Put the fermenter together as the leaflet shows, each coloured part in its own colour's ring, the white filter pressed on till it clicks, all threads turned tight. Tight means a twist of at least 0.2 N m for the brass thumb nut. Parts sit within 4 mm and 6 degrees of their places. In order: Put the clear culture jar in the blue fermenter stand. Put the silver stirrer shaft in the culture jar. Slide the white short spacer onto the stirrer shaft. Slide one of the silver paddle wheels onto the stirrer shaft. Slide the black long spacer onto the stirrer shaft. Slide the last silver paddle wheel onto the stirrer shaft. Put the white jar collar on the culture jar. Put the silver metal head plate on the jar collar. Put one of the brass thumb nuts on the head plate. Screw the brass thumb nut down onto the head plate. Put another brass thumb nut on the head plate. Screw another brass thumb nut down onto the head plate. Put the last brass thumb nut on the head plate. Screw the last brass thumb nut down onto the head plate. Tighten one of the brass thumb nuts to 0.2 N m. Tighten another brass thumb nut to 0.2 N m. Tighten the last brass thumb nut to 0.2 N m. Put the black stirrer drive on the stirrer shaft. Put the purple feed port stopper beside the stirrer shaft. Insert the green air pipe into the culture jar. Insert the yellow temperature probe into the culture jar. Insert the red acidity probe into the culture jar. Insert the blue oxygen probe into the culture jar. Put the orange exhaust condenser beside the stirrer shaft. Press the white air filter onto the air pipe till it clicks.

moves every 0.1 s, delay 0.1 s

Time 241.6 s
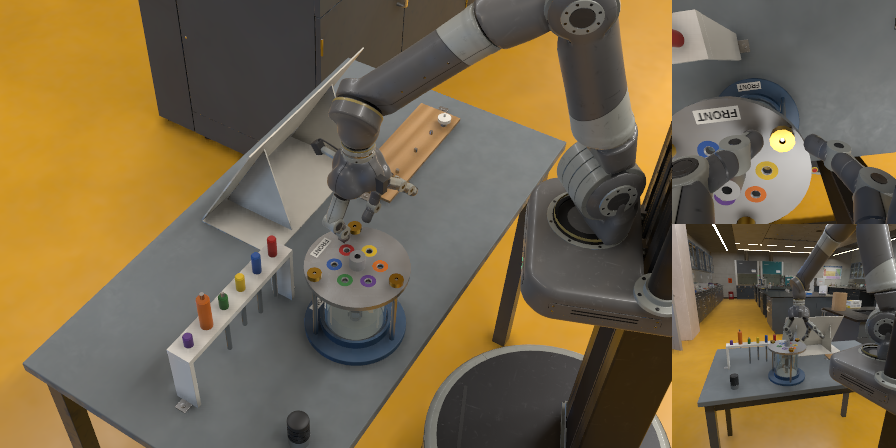C546 R507800546500600500561500580041t500467676i530625656m500531678r470626655e584670533

R499500500500451500500
R499500500500451500500
R500500500500451500500
R500500501500451499500
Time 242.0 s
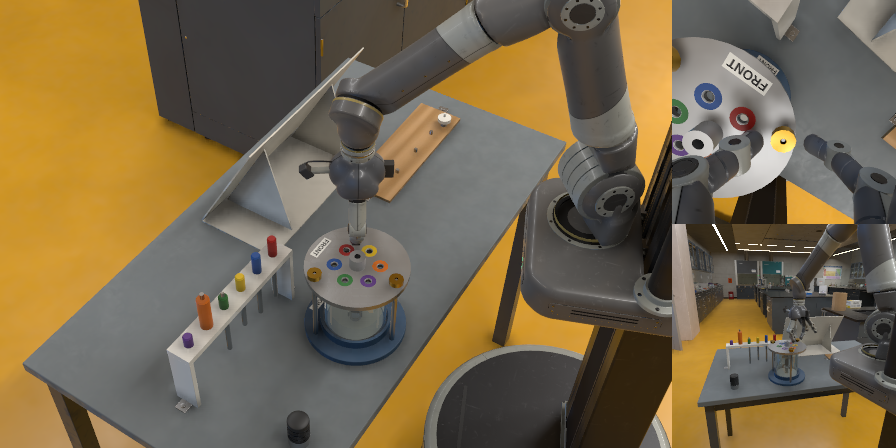C546 R507800545500600500488500599041t500467676i530625656m500531678r470626655e584670535

R499499500500451499500
R499500500499451500500
R500500500500451500500
R500500500500451500500
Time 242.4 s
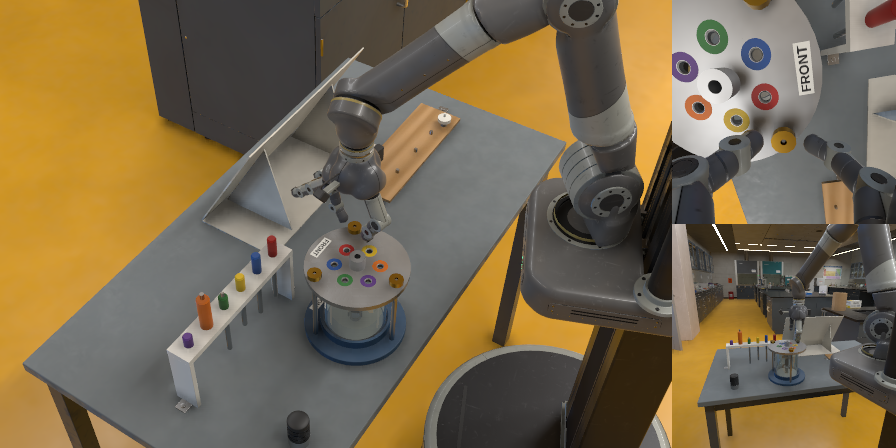C546 R507800545500600500423500564041t500467676i530625656m500531678r470626655e584670537

R500500500500452500500
R500500500500452500500
R500499499500451500500
R500499499500451500500
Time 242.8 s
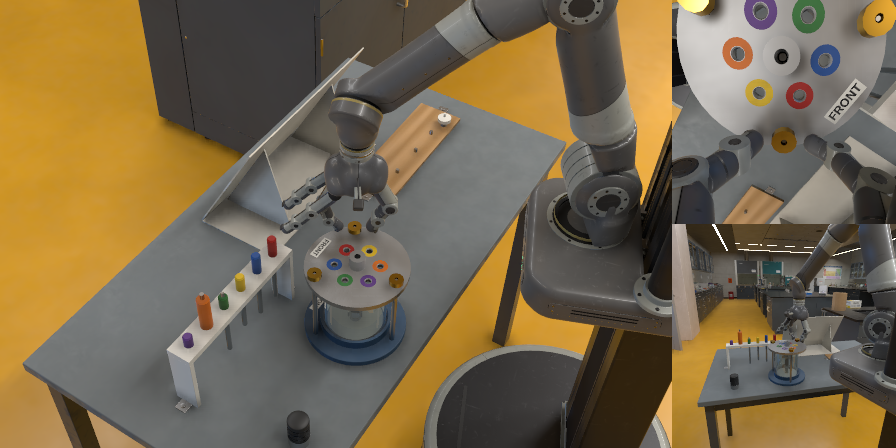C546 R507800545500600500400500493041t500467676i530625656m500531678r470626655e584670538

R500500500500451500500
R500500500500451499500
R500500500500451499500
R500500499500451500500e500500499
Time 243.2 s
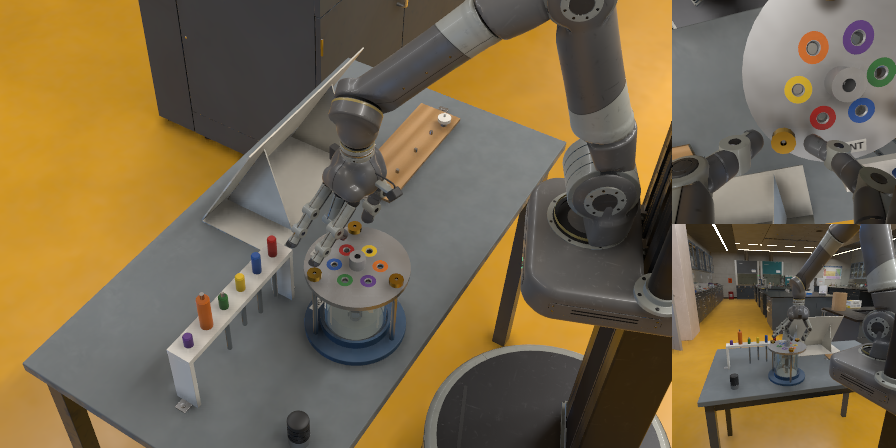C546 R507800545500600500433500426041t500467676i530625656m500531678r470626655e584670540

R501500499500451500500
R501500499500451500500
R500500501500452500500
R500500501500452500500
